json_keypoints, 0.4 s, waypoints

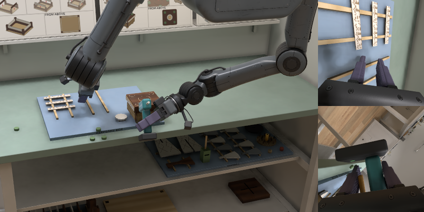R 164 216 856, -13 90 -41, -81 14 57, 51. L 487 348 838, 61 6 -79, 78 -21 59, 28. Base. Camera -1166 676 1630, 83 -33 -44, -35 -94 4
{"right": {"points": [179.8, 107.1, 904.7, 192.9, 210.5, 835.4, 135.4, 220.6, 876.1]}, "left": {"points": [413.6, 340.4, 932.3, 505.6, 343.0, 851.6, 468.2, 353.0, 823.5]}, "base": [0.0, 0.0, 0.000]}

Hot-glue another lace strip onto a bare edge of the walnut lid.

{"right": {"points": [180.3, 107.2, 905.3, 192.3, 210.8, 836.8, 137.0, 220.5, 875.9]}, "left": {"points": [462.5, 400.4, 958.4, 509.8, 414.9, 846.5, 463.0, 415.7, 837.0]}, "base": [0.0, -0.2, 0.000]}
